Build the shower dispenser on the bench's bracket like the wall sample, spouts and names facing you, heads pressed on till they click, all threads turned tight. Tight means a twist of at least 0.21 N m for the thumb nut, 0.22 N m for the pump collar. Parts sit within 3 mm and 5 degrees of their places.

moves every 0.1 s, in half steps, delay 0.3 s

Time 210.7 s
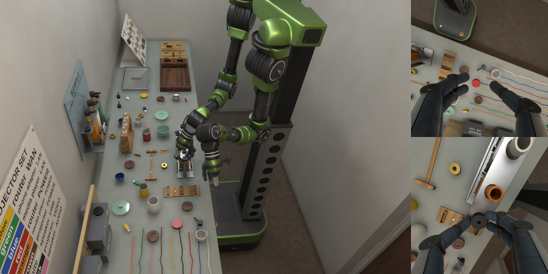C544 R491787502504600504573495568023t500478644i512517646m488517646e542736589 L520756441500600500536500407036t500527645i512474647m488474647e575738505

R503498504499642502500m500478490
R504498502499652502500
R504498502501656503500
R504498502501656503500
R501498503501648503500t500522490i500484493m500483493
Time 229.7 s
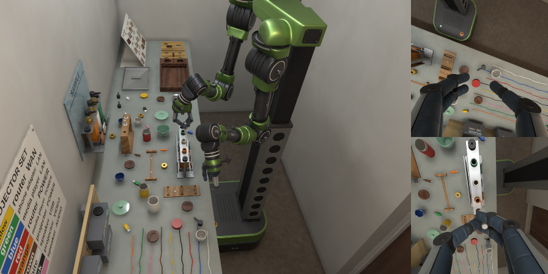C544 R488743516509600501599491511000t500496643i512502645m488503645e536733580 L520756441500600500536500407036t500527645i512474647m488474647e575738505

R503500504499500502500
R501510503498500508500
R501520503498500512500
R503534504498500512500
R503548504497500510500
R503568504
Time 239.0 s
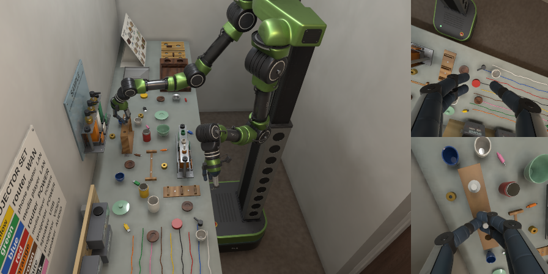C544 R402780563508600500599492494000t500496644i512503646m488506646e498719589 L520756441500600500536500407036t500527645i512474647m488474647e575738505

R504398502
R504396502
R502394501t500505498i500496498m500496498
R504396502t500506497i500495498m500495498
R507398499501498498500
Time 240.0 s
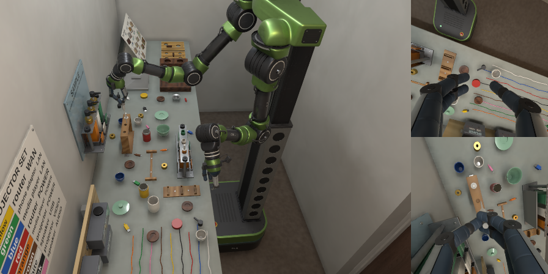C544 R404744562508600500600492496000t500497644i512504646m488505645e494716587 L520756441500600500536500407036t500527645i512474647m488474647e575738505

R641464453500476500500m500495498
R654470449501474498500
R660476447501474498500
R662482446501474498500
R664486447499474497500
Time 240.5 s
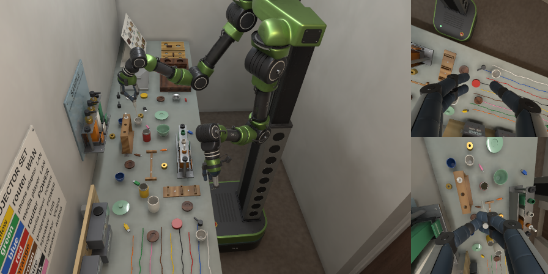C544 R428736553507600502599493511000t500497644i512503646m488504645e506724586 L520756441500600500536500407036t500527645i512474647m488474647e575738505

R665490445499474497500
R665494445499474497500
R664498447501474498500
R656506450501474498500
R645512453501476498500
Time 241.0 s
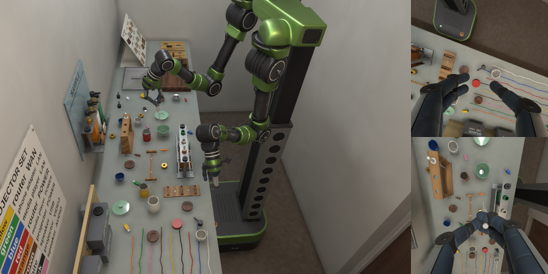C544 R456733543507600503596493527000t500497644i512503646m488504645e523732585 L520756441500600500536500407036t500527645i512474647m488474647e575738505

R617526463499480497500
R587536474499484497500
R551546484
R529546493499494497500
R513536498
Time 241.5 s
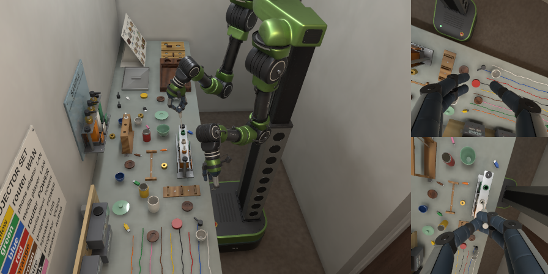C544 R483737533507600505590492542000t500497644i512503646m488504645e537736589 L520756441500600500536500407036t500527645i512474647m488474647e575738505

hold
hold
R504504502
hold
hold
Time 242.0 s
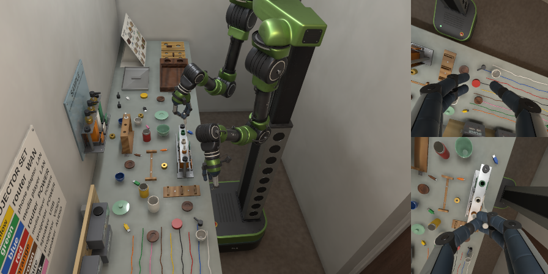C544 R485743533508600504590491544000t500497644i512503646m488504645e540737592 L520756441500600500536500407036t500527645i512474647m488474647e575738505

hold
R503498504498500508500
R503498504495500513500
R503496504493500517500
R503496504493500517500
hold
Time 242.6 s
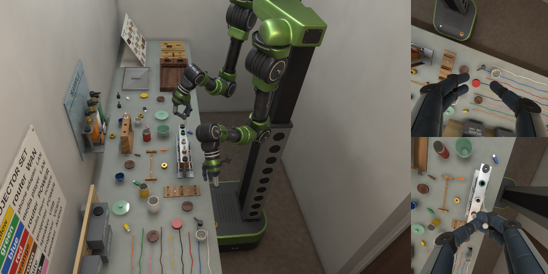C544 R486743533506600504590493544000t500497644i512503646m488504645e542737594 L520756441500600500536500407036t500527645i512474647m488474647e575738505

R502498501496500507500
hold
hold
hold
hold
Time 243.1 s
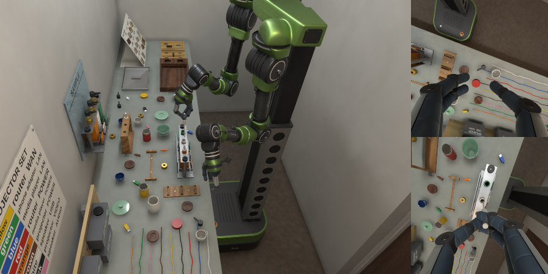C544 R485743533497600501590502544000t500497644i512503646m488504645e544738597 L520756441500600500536500407036t500527645i512474647m488474647e575738505

R503524504
R501550503
R501576503
R502592501499500502500
R504600502
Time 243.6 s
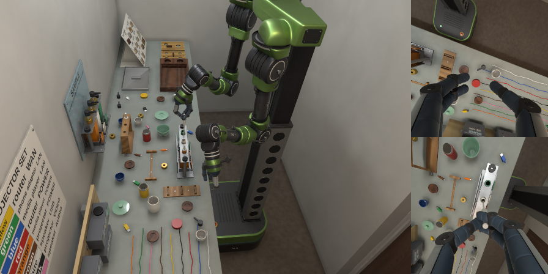C544 R485746533497600500590502544000t500497644i512503646m488504645e546738598 L520756441500600500536500407036t500527645i512474647m488474647e575738505

R504604502
R504604502
R503602504
R502586501
R503568504
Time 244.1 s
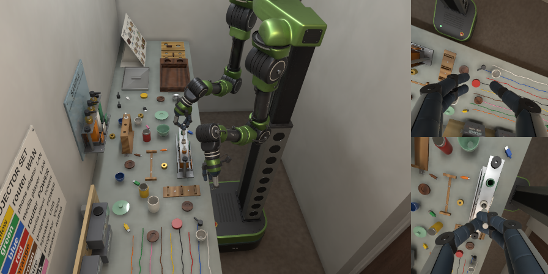C544 R485765533497600500590503544000t500497644i512503646m488504645e551739606 L520756441500600500536500407036t500527645i512474647m488474647e575738505

R502548501
R504536502
hold
hold
hold
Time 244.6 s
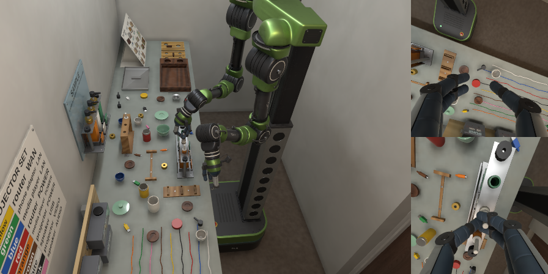C544 R485779533497600500590503544000t500497644i512503646m488504645e553739609 L520756441500600500536500407036t500527645i512474647m488474647e575738505

hold
R501500503
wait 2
Rt500501499i500500499m500501500
Rt500489501i500510500m500510501
Rt500482502i500516501m500516502
Rt500483502i500516502m500516502
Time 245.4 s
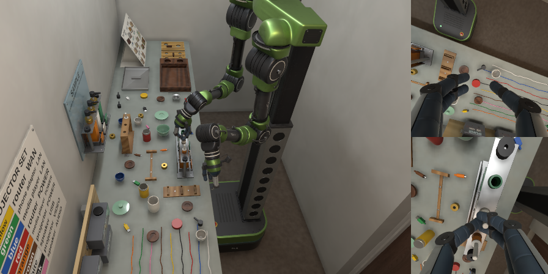C544 R485780533497600500590503544000t500497644i512504646m488504645e554739609 L520756441500600500536500407036t500527645i512474647m488474647e575738505

R502500501i500514502m500514502
Ri500511501m500511501
Ri500506500m500506500
R502494501t500499500i500499500m500499500
R502474501m500496500
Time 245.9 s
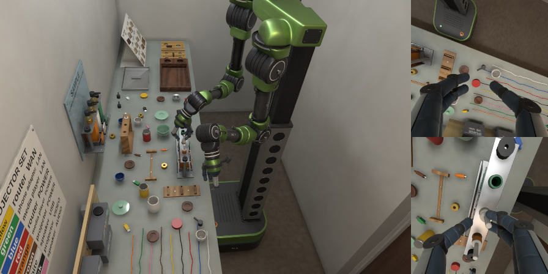C544 R485780533497600500590503544027t500479646i512523647m488523647e553739609 L520756441500600500536500407036t500527645i512474647m488474647e575738505

R502448501i500497500
R495428504500502500500
R488420510500506500500
R467428519501512498500
R445440532499518497500
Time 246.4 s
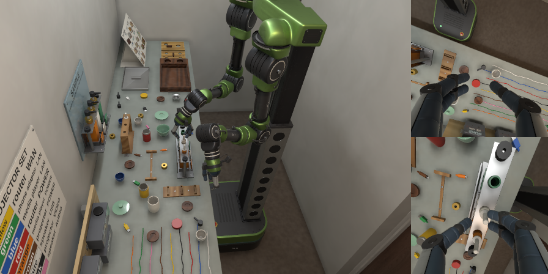C544 R485774533496600500590503543027t500478646i512522647m488521647e553739608 L520756441500600500536500407036t500527645i512474647m488474647e575738505

R410454549499524497500
R382462564499528497500
R362470576500532496500
R349474583500534496500
R346478585499534497500
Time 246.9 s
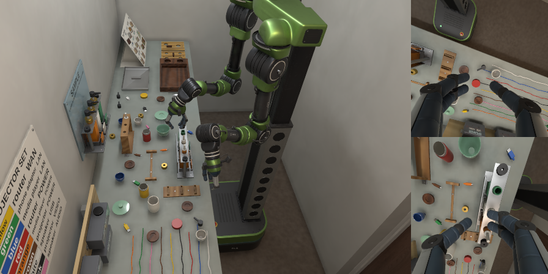C544 R472763539498600500595502532027t500478646i512522647m488521647e547738602 L520756441500600500536500407036t500527645i512474647m488474647e575738505

R343482586501534498500
R345484587501534498500
R345488587501534498500
R343492586501534498500
R344496584501534498500
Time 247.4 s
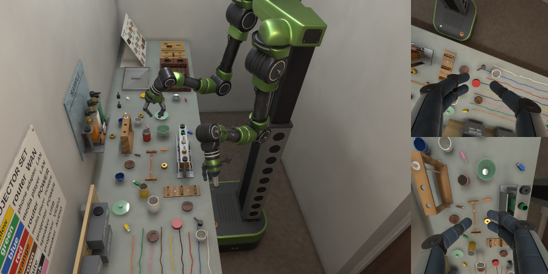C544 R442759555502600499600498510027t500478646i512522647m488521647e530735595 L520756441500600500536500407036t500527645i512474647m488474647e575738505

R349502583501534498500
R361508578501532498500
R387520562501528498500
R416534546501522498500
R451550528502514501500
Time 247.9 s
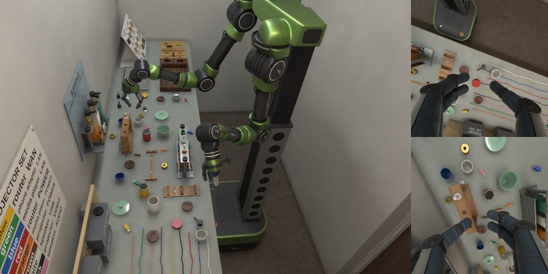C544 R410759573505600499599495485027t500478646i512522647m488521647e507726594 L520756441500600500536500407036t500527645i512474647m488474647e575738505

R475562514
R493566505501504503500
R499560502
R502544501
R502526501
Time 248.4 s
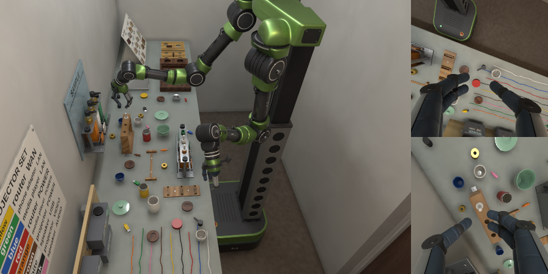C544 R401768578505600499597495477027t500478646i512522647m488521647e499721594 L520756441500600500536500407036t500527645i512474647m488474647e575738505

R502512501
hold
hold
hold
hold
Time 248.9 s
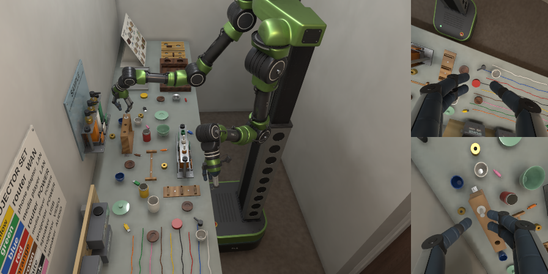C544 R401774578505600499597495476027t500478646i512522647m488521647e499722594 L520756441500600500536500407036t500527645i512474647m488474647e575738505

hold
R502512501
R502528501
R504538502
R504540502
R504536502
R502530501
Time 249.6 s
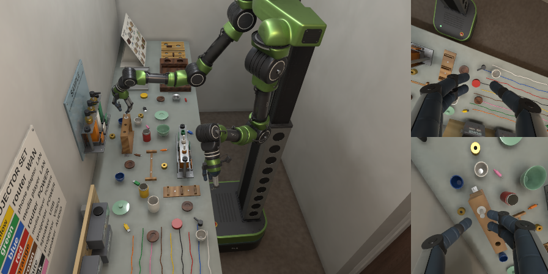C544 R401777578505600499597495476027t500478646i512522647m488521647e500722594 L520756441500600500536500407036t500527645i512474647m488474647e575738505

hold
R502508501
hold
Rt500505500i500495500m500495500
Rt500506500i500494500m500494500
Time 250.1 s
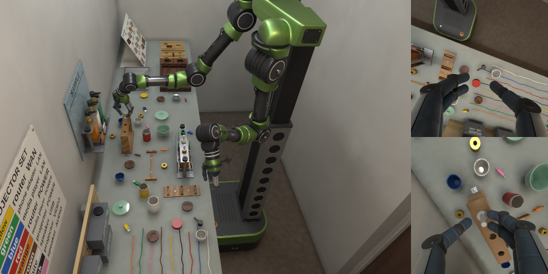C544 R401783578505600499597495476027t500478646i512522647m488521647e499722594 L520756441500600500536500407036t500527645i512474647m488474647e575738505

Rt500506500i500494500m500494500
Rt500506500i500494500m500494500
Rt500506500i500494500m500494500
Rt500506500i500494500m500494500
Rt500506500i500494500m500494500
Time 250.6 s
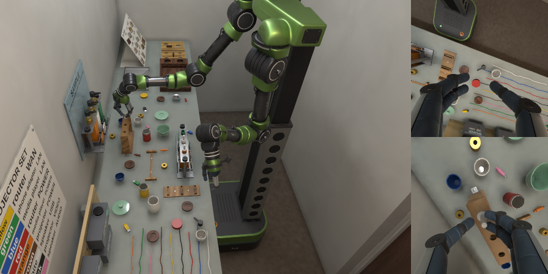C544 R401783578505600499597495476015t500484646i512516647m488515647e500722594 L520756441500600500536500407036t500527645i512474647m488474647e575738505

Rt500506500i500494500m500494500
Rt500501499i500498499m500498499
Rt500504498i500496498m500496498
Rt500508496i500493497m500494497
Rt500511495i500492496m500492496
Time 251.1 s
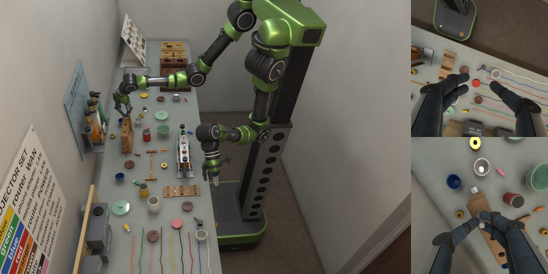C544 R401783578505600499597495476000t500492646i512508648m488508647e500722594 L520756441500600500536500407036t500527645i512474647m488474647e575738505

hold
Ri500494498
Ri500495498
hold
R499490502498500495500
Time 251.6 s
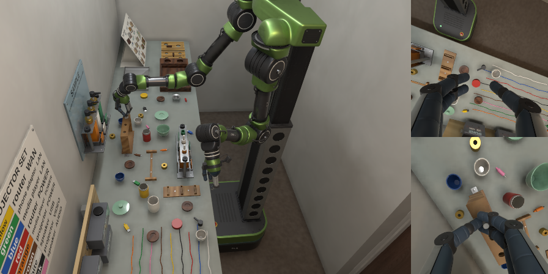C544 R401783578505600499597495476000t500497643i512504645m488503645e500722594 L520756441500600500536500407036t500527645i512474647m488474647e575738505

R497480501499500493500
R497460501499500493500
R499442502
R501422503
R504410502
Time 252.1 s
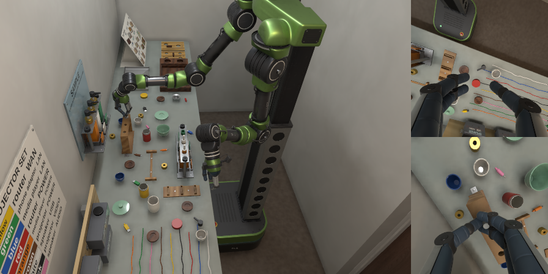C544 R400782578507600499597493476000t500497643i512504645m488503645e498721594 L520756441500600500536500407036t500527645i512474647m488474647e575738505

R504400502
R504398500
R502396501
R502396501
R504398500
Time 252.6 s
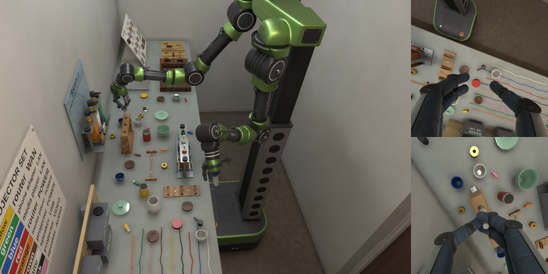C544 R400766578508600499597492476000t500497643i512504645m488503645e497720594 L520756441500600500536500407036t500527645i512474647m488474647e575738505

R513406498500498500500
R532420492500494500500
R553434485500492500500
R586448475499488497500
R614456465499486497500
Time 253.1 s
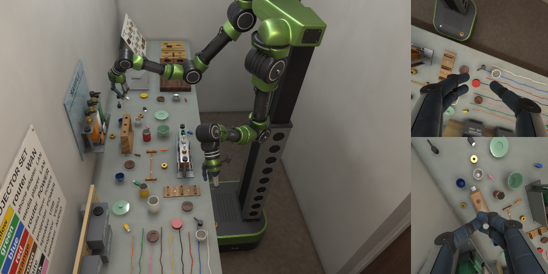C544 R401745578508600498597492477000t500497643i512504645m488503645e494717593 L520756441500600500536500407036t500527645i512474647m488474647e575738505

R638464458501484498500
R652470452500482500500
R662476451501482498500
R665480450499482497500
R665486450499482497500
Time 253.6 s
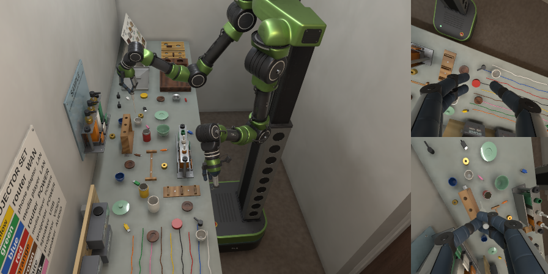C544 R422736571507600499599493486000t500497643i512504645m488503645e506725591 L520756441500600500536500407036t500527645i512474647m488474647e575738505

R664490452499482497500
R664494452499482497500
R664498452501482498500
R657506452501484498500
R643514456501484498500
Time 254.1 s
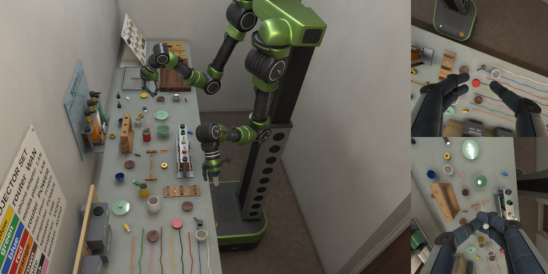C544 R451734561507600500600493498000t500497643i512504645m488503645e524733591 L520756441500600500536500407036t500527645i512474647m488474647e575738505

R615526466499486497500
R585536477499490497500
R550544486
R528546494499496497500
R513536498
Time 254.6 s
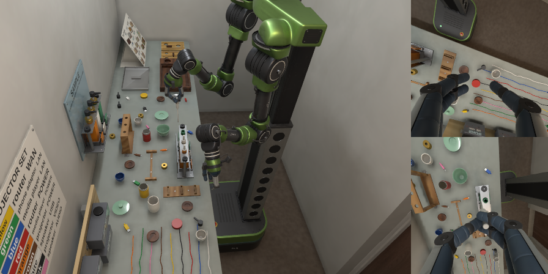C544 R479736552507600501599492508000t500497643i512504645m488503645e540737596 L520756441500600500536500407036t500527645i512474647m488474647e575738505

R507522499
hold
hold
hold
hold
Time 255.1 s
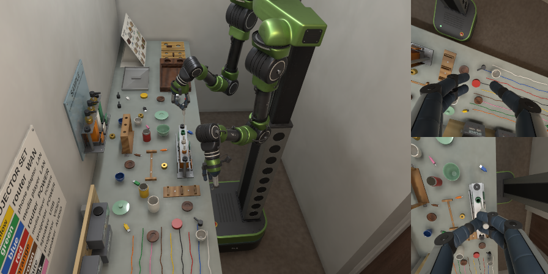C544 R483743551509600501599491510000t500497643i512504645m488503645e545738600 L520756441500600500536500407036t500527645i512474647m488474647e575738505

R504510502499500506500
R504522502498500512500
R504538502
R504552502498500508500
R503570504
R501584503
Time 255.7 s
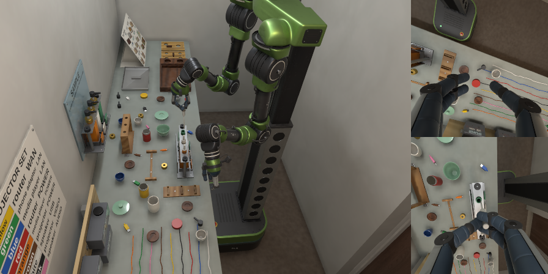C544 R483745551506600501599494511000t500497643i512504645m488503645e548739603 L520756441500600500536500407036t500527645i512474647m488474647e575738505

R502596501
R502600501
R504600502
R504596502
R504582502
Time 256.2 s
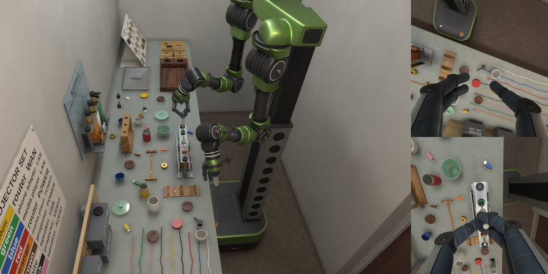C544 R483760551503600501599496511000t500497643i512504645m488503645e554739609 L520756441500600500536500407036t500527645i512474647m488474647e575738505

R504564502
R502546501
R502534501
R502520501
hold
